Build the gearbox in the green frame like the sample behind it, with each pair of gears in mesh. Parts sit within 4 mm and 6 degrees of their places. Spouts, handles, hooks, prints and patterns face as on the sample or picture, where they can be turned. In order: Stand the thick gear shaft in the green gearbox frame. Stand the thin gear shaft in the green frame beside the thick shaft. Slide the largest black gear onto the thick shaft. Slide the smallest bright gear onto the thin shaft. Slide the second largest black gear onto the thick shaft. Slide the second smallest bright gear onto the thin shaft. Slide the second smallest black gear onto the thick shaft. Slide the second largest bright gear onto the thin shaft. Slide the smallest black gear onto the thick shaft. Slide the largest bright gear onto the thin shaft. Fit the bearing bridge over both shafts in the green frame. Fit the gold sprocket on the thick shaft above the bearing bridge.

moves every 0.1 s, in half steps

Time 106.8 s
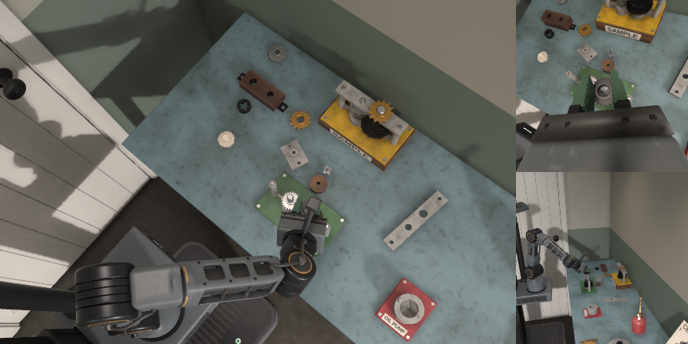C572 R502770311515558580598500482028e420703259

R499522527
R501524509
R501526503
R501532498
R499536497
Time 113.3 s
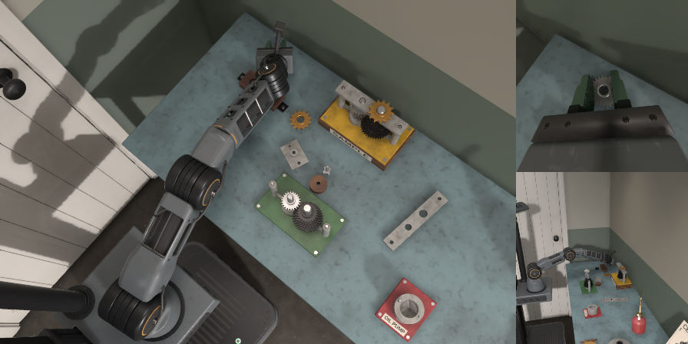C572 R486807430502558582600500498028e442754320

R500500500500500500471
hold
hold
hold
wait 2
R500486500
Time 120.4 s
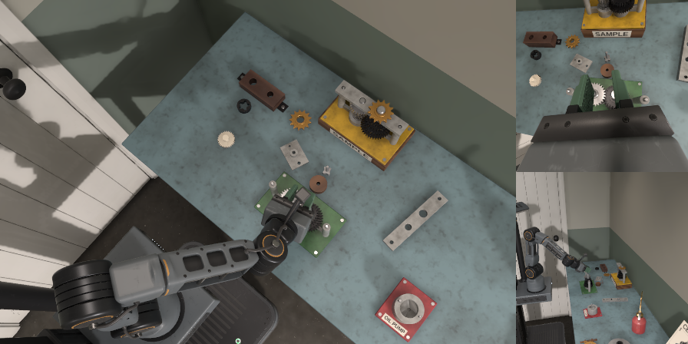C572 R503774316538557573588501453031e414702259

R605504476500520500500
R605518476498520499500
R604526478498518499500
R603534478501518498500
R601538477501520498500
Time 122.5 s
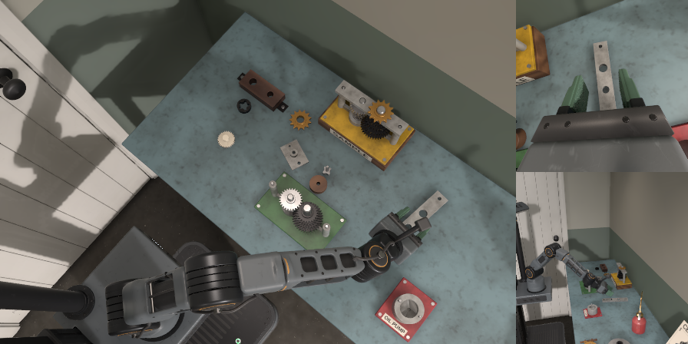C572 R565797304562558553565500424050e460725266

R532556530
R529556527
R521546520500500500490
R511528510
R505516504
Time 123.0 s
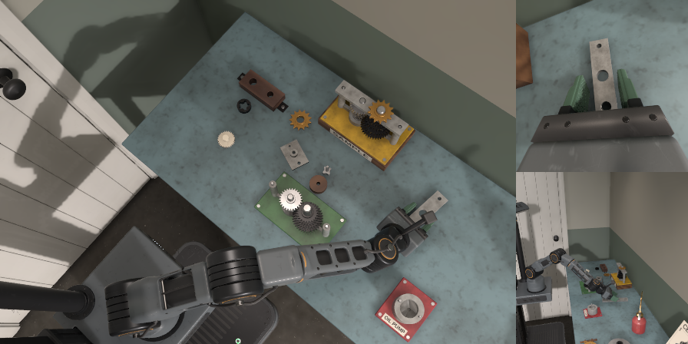C572 R571808309562558553565500424042e468736269

hold
R500502500
hold
R500500500500500500460
hold
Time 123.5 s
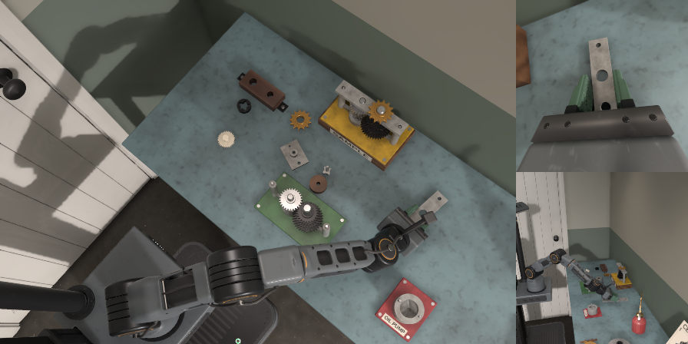C572 R571809309562558553565500424034e468736269

hold
hold
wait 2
R500484500
R497468501
R484450505500508500500
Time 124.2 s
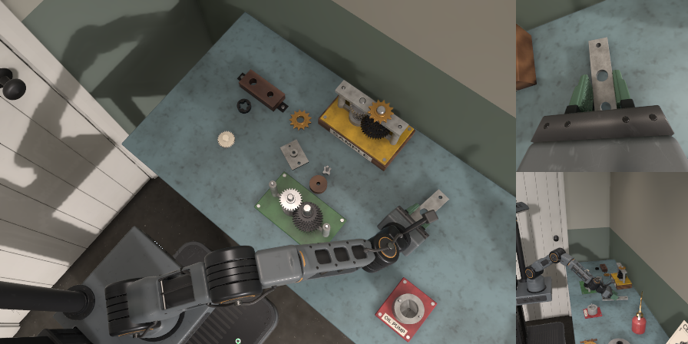C572 R570806309562558553565500424034e467735269

R466442512500518500500
R450438517500528500500
R441440518499534502500
R440446516501538503500
R445452513502538501500
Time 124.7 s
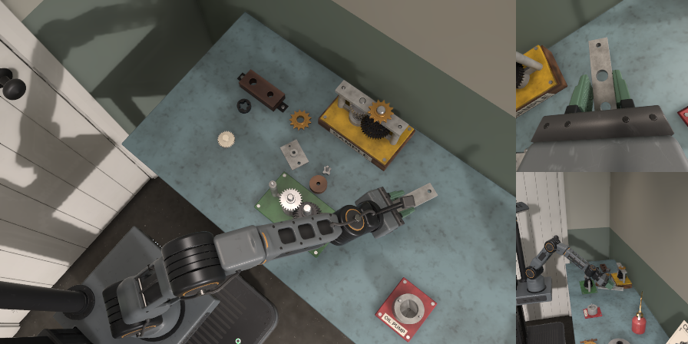C572 R557790314574558533540501409034e452720272

R448458510502538501500
R448462510502538501500
R447466507503538499500
R445470507503538499500
R444472509502538501500
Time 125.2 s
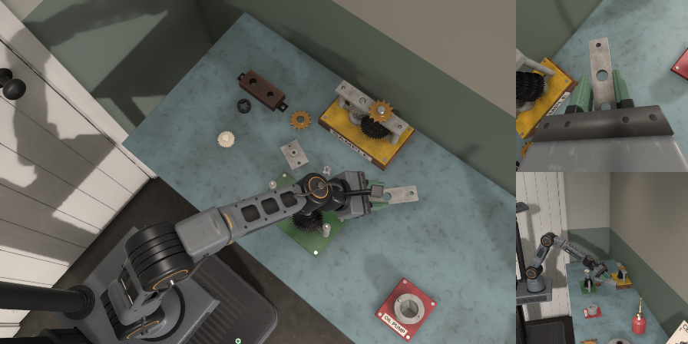C572 R543780316582557507507502400034e438712275

R444474511502540501500
R442478510502540501500
R437478511502540501500
R434482514502538501500
R433484518500538500500
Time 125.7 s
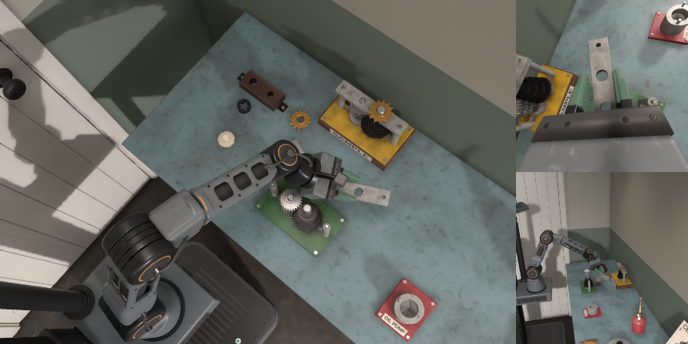C572 R527774319579558479472504404034e430709278

R428486520499540502500
R425488523499540502500
R420490530497538503500
R420492536497536503500
R433494536497528501500
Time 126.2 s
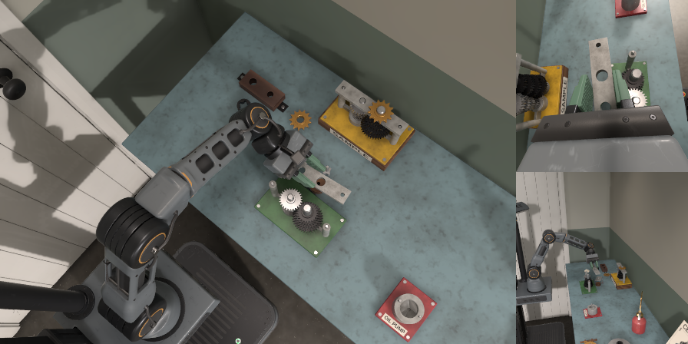C572 R507771326566558453442501419034e427710285

R447496531497522501500
R467498523497514501500
R485500514
hold
R500500500
R500500500
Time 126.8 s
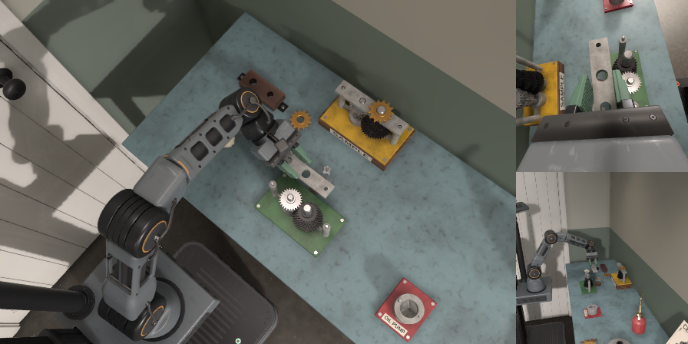C572 R501771330562558447435500424034e426712290

hold
hold
R500500487
R500500468
R500498443
R500500430
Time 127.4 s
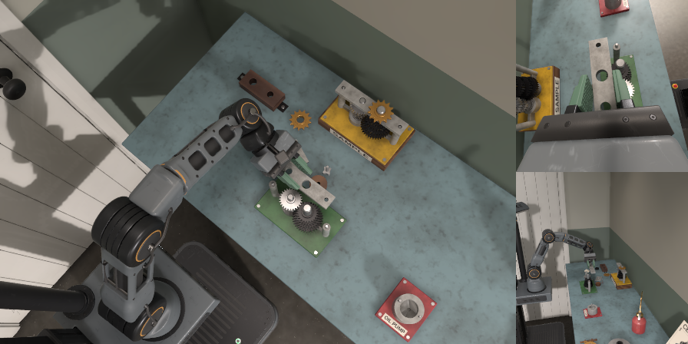C572 R501771324562558447435500424034e425710286

R500506430499500497500
R501514446
R499520470
R499524489
R501526498
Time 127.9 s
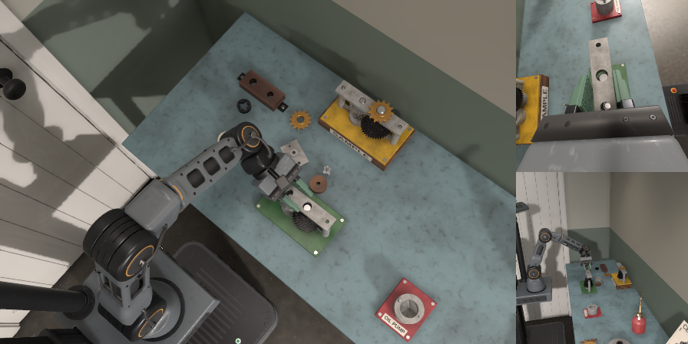C572 R501776312563557447436500424034e423707280

R501526498
R501526498
R501526498
R501524498
R499520497
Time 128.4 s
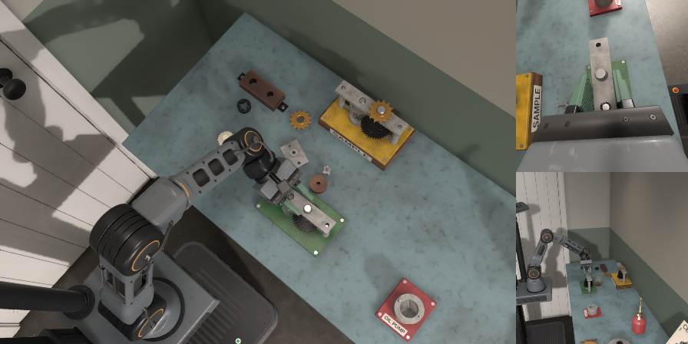C572 R501782311563557447435500424034e425709282

R498516499
R500514500
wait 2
R500502500500500500510
R500500500
hold
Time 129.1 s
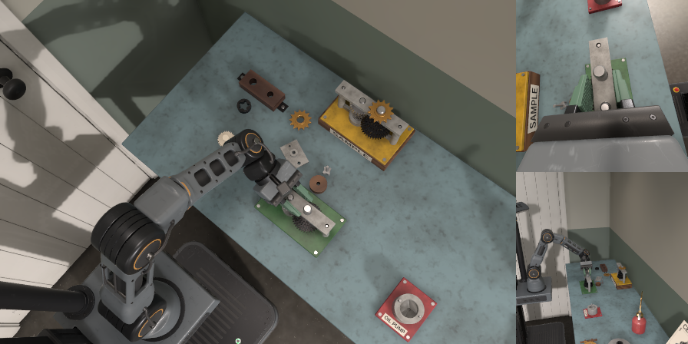C572 R501784311563557447435500424034e425709283

hold
hold
R500498500
R497486503
R494470506500498500500
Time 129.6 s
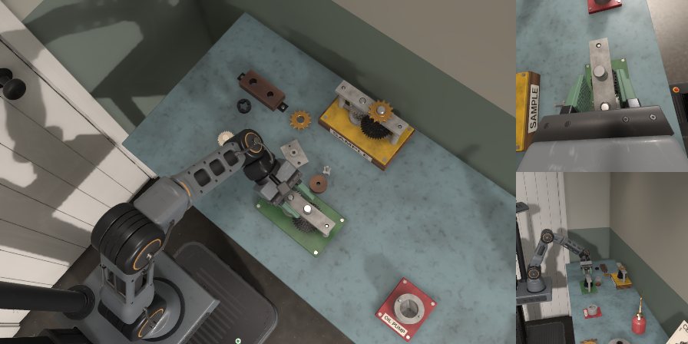C572 R500784311563557447435500424044e425709282

R494458517500490500500
R499456529503480499500
R504468537504470499500
R508482539504464499500
R510492539504462499500
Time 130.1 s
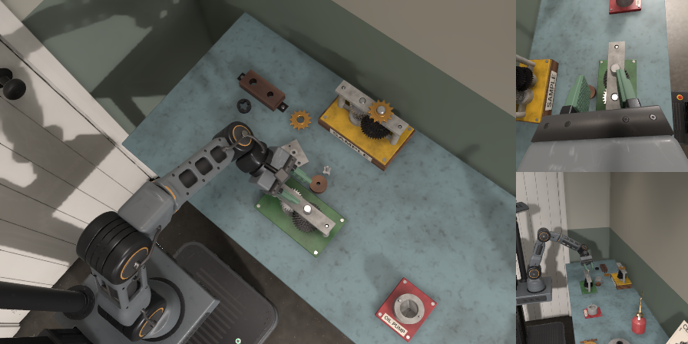C572 R501775319572558462452502412044e420706278

R512498540504462501500
R513500538504460501500
R513502536502460501497
R511502535500462500500
R513502538500462500500
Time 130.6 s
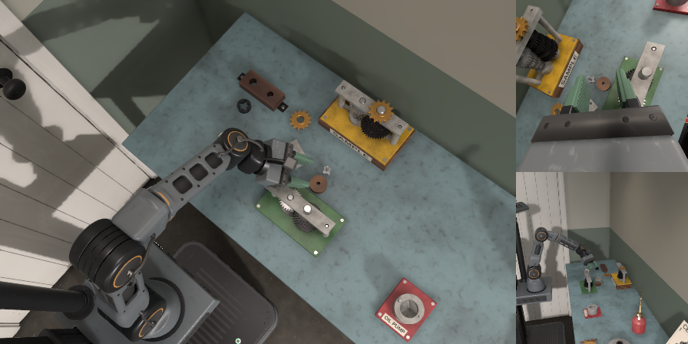C572 R504775329580559491485504401044e418705275

R511504537500462500500
R509504535500460500500
R507504536500462500500
R507506536498462499500
R506508538497462501500
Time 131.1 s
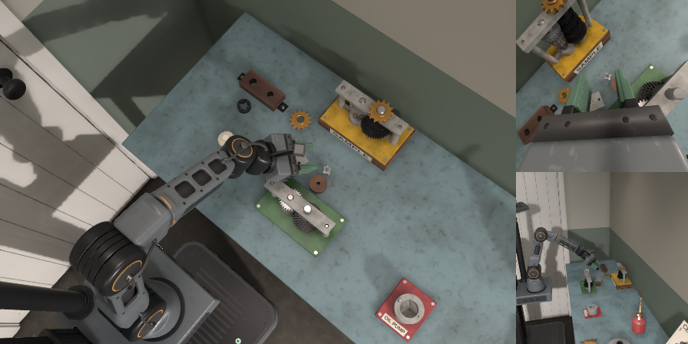C572 R506776339578559519521503402041e419705274

R505508535497462501500
R503508535498460499500
R501510534498460499500
R499512534496462499500
R499514535496462499500
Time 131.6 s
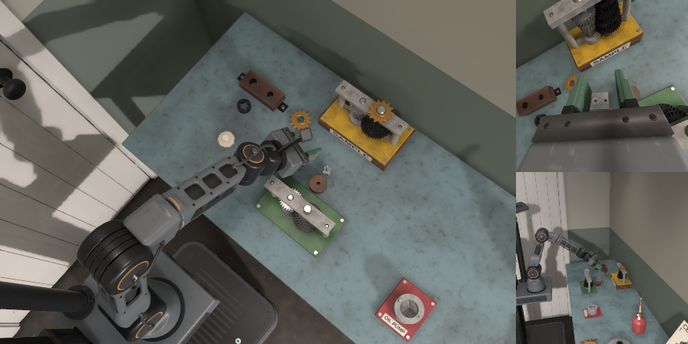C572 R506779348567560543553501415041e422706274

R497516535498462499500
R495516532498460499500
R494516532498462499500
R493518533498462499500
R491520533498462499500
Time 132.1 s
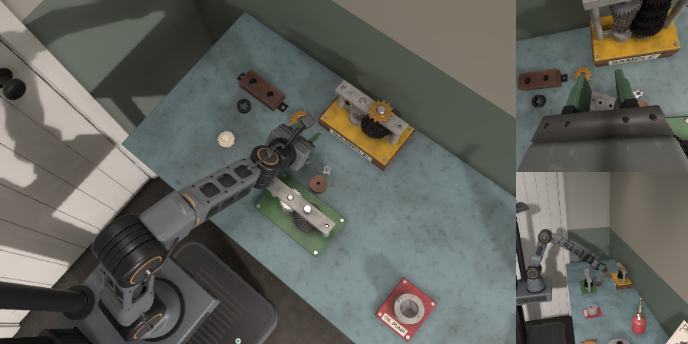C572 R505784357548562562579499439041e427708278

R492520531498460499500
R489524532499460502500
R489526532499462502500
R489528532500462500500
R489528534500462500500
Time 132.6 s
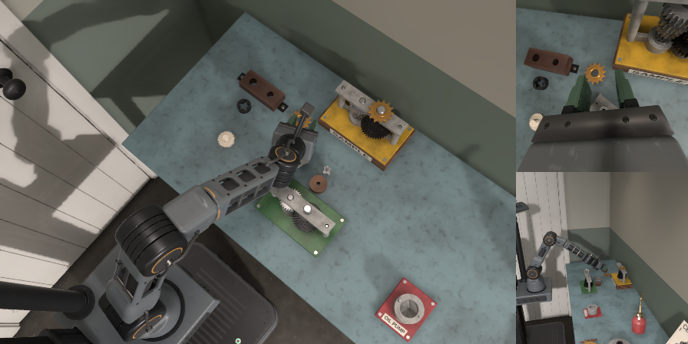C572 R502790365523562575596499471041e436713283

R490532535502464501500
R492532531502466501500
R495524521500476500500
R498512512500488500500
R498504506
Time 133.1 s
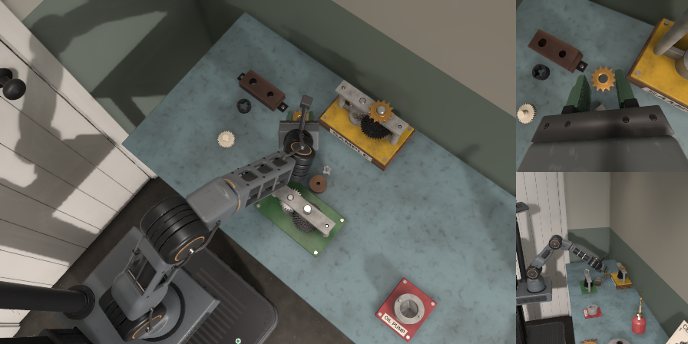C572 R500796372504562579600500495041e443719288

hold
hold
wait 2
R500506506500498500500
R499516516500496500500
R499530527500494500500
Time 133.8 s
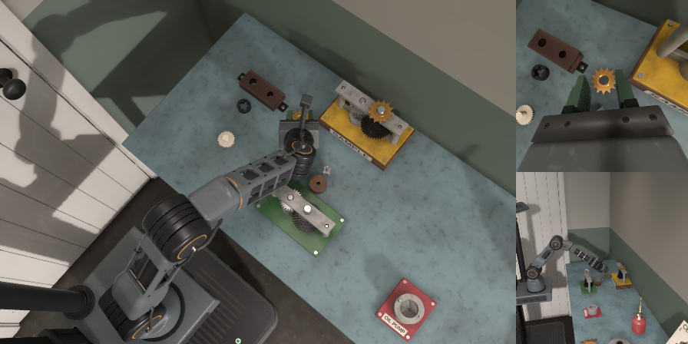C572 R500798374503562579600500497041e444721289

R497536533500494500500
R497536527500496500500
R499530516500498500496
R501520509
R501512504
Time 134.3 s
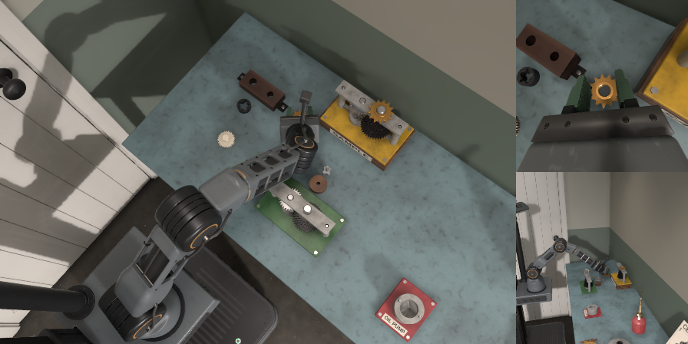C572 R500806380500562579600500500041e448727295

R500506500
hold
hold
R500500500500500500463
hold
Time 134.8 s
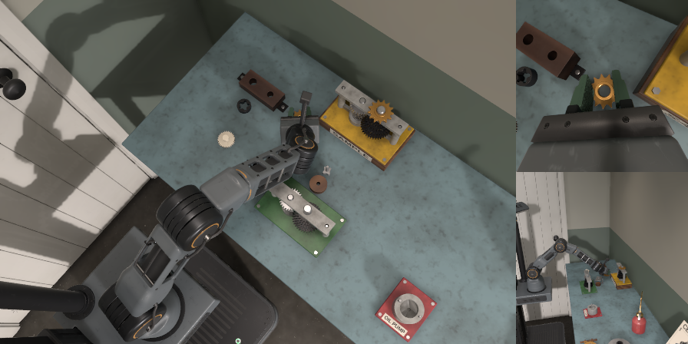C572 R500807380500562579600500500030e448727295

hold
hold
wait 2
R500486500
R501472498
R501458485500502500500
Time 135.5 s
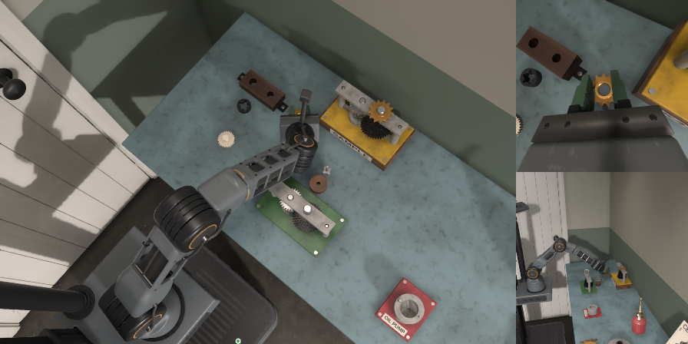C572 R500804380500562579600500500029e447726294

R500452468500504500500
R500446443500508500500
R503444423500510500500
R502446412500512500500
R502448408500512500500
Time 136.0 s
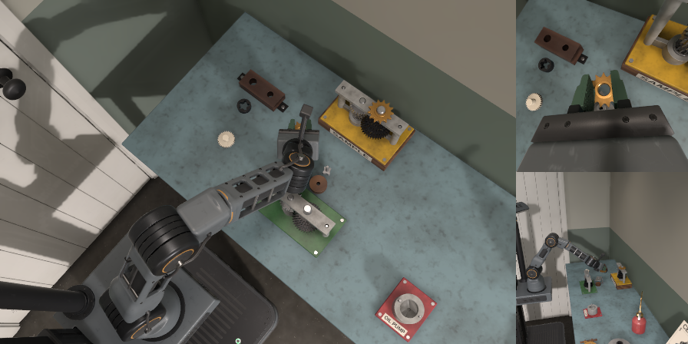C572 R500791364506562579600500492029e439715282

R502450406500512500500
R503452404499512502500
R503454404499512502500
R502454401500514500500
R502458399500514500500
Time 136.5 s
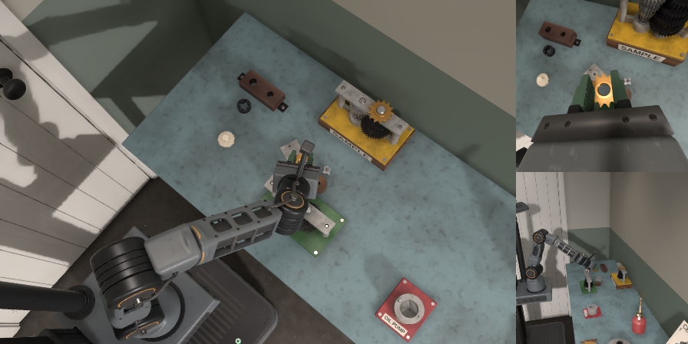C572 R500777336516561577598500479029e427706268

R503462398500514500500
R503468396500514500500
R503472398498514499500
R502478401498512499500
R503484408500512500500
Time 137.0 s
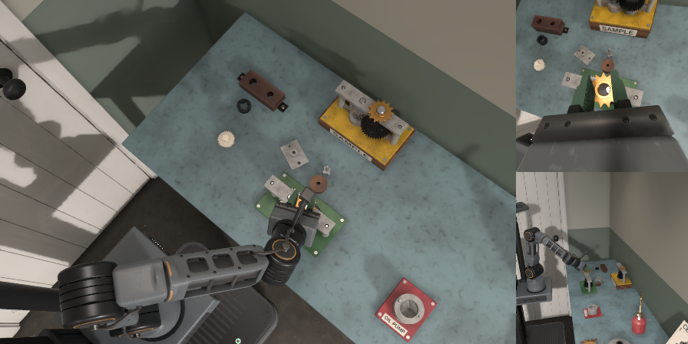C572 R500770310526561575595500468029e414702258

R502492425499510502500
R502496444497508501500
R501498465
R502500482500502500500
R503500492
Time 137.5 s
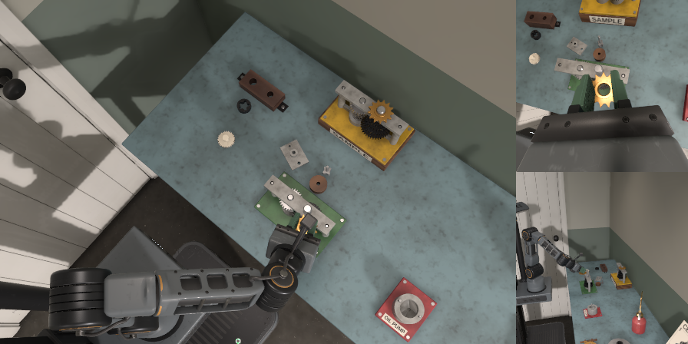C572 R501769299529562573593500463029e410702257

R501500498
hold
hold
hold
R502500511500498500500
R504502527500494500500
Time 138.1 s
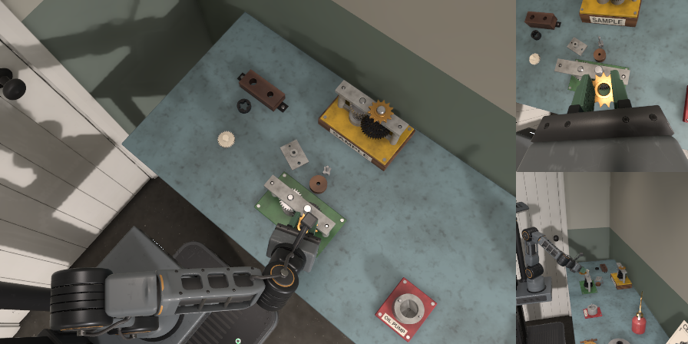C572 R501769300528562573593500464029e410702257

R506506546500488500500
R506508557501486498500
R506514551501488498500
R504520533502492501500
R501522515502496501500
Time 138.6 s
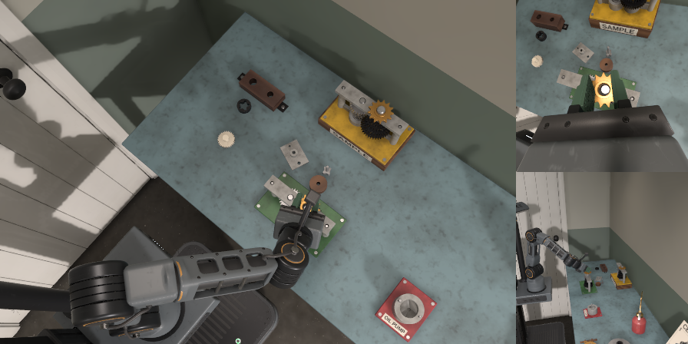C572 R502772312521561576596500473029e418703259

R501524504500498500500
R500524500
R500524500
R500522500
R500520500
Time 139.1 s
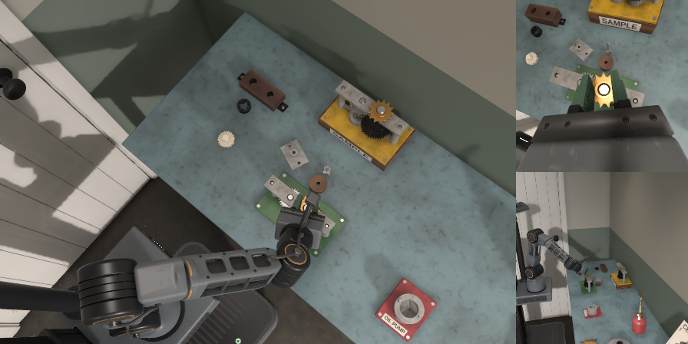C572 R502778312521561576597500474029e421703260

R500518500
R500512500
R500506500
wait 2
R500504500498500499510
R500502500498500499511
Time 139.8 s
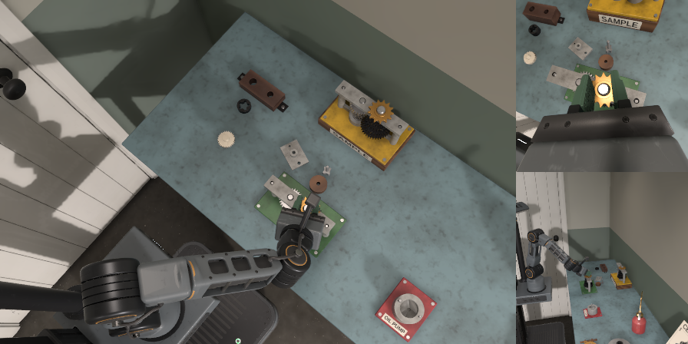C572 R502780312521561576596500474029e422704260

hold
hold
hold
R499498497
R497490491
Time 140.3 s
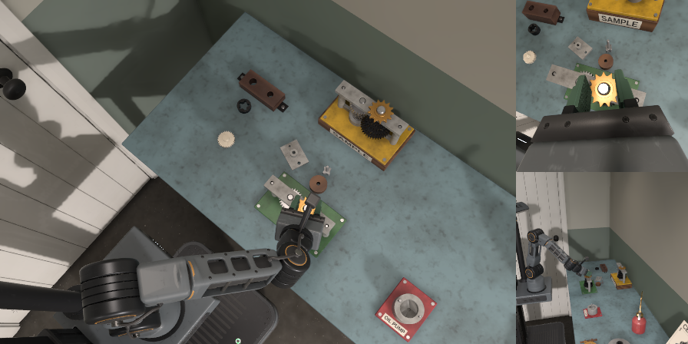C572 R502780312521561576597500474040e422704260

R496476482500500500540
R491458465500500500540
R487442449500500500540
R483436437500500500536
R484440435
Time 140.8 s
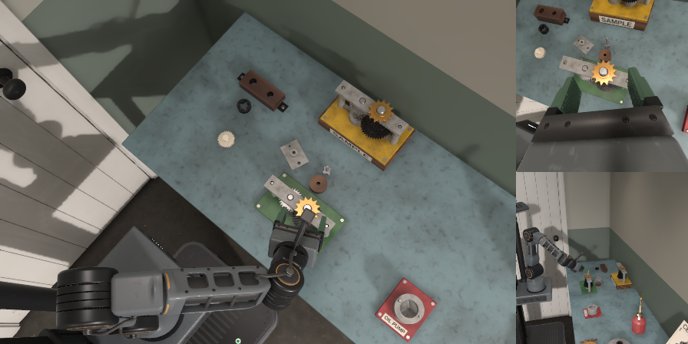C572 R500768302521561576596500474076e413702257

R485450444
R487462458
R492478474
R496488486
R500496494
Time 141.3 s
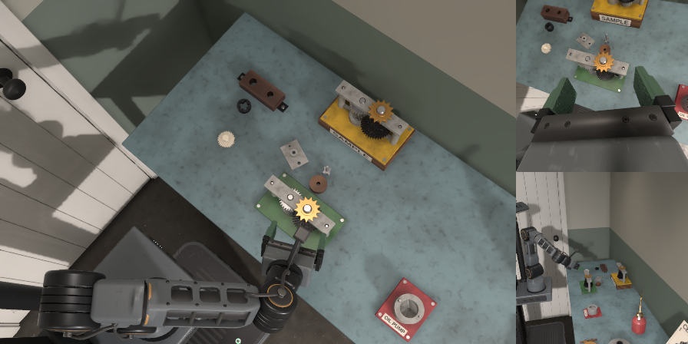C572 R497760292521561576596500474094e406701256

hold
hold
hold
hold
hold
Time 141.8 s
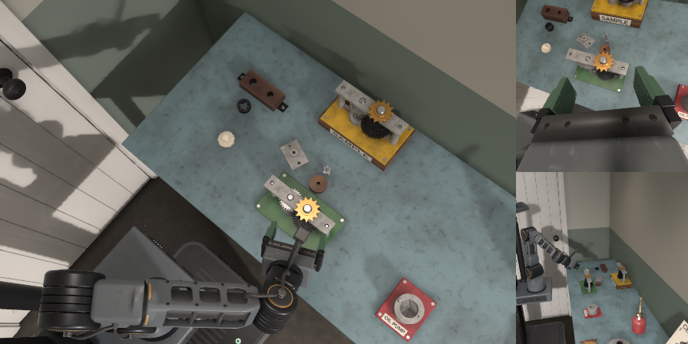C572 R497760292521561576596500474094e407701256

hold
hold
hold
hold
hold
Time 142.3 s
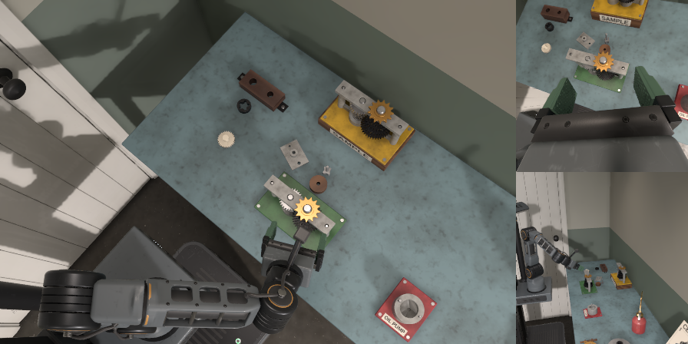C572 R497760292521561576596500474094e407701256

done
